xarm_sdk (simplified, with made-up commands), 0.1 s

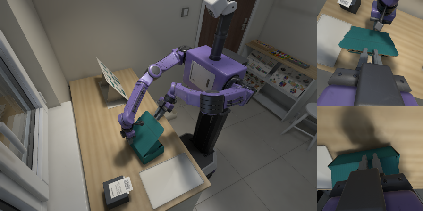R 620 -30 833, 0 0 -100, 7 -100 0, 18. L 433 -11 974, 67 4 -74, 7 -100 0, 18. Base. Camera 812 597 1746, -39 -61 -69, -85 52 2
right.set_servo_cartesian([620.4, -29.9, 833.3, -179.7, -0.3, 3.8])
right.set_gripper_position(161)
left.set_servo_cartesian([433.3, -10.9, 973.8, 179.9, -41.9, 3.8])
left.set_gripper_position(161)
base.move(0.0, 0.0, 0.0)

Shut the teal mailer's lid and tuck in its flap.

right.set_servo_cartesian([618.8, -30.6, 824.5, -179.8, -0.1, 3.8])
left.set_servo_cartesian([435.8, -11.0, 963.4, 179.9, -42.2, 3.8])
